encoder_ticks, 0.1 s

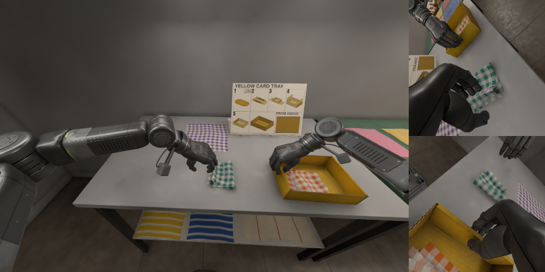R joints 74 59 -68 84 114 -81 -71, 477 -293 895, -1 0 -100, -4 100 0, 6, tips 15 35 125, 21 56 126, 4 56 125, -13 54 121, -27 52 109. L joints 95 39 -90 111 92 -52 -20, 440 25 943, 21 1 -98, -2 100 0, 38, tips 15 -20 124, 21 -73 125, 4 -73 126, -13 -73 122, -28 -76 109. Torso joints 254. Base. Head 2 34. Camera 119 2 1355, 78 3 -62, 4 -100 0
2894,2716,1277,2998,3347,1123,1236,6,15,35,125,21,56,126,4,56,125,-13,54,121,-27,52,109,3133,2487,1024,3311,3091,1458,1815,38,15,-20,124,21,-73,125,4,-73,126,-13,-73,122,-28,-76,109,254,0,0,2048,2072,2435

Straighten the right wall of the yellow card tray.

2894,2716,1276,2998,3347,1124,1236,9,15,34,125,21,58,126,4,58,125,-13,56,121,-27,54,109,3133,2487,1024,3311,3091,1458,1815,38,15,-20,124,21,-73,125,4,-73,126,-13,-73,122,-28,-76,109,254,0,0,2048,2070,2435
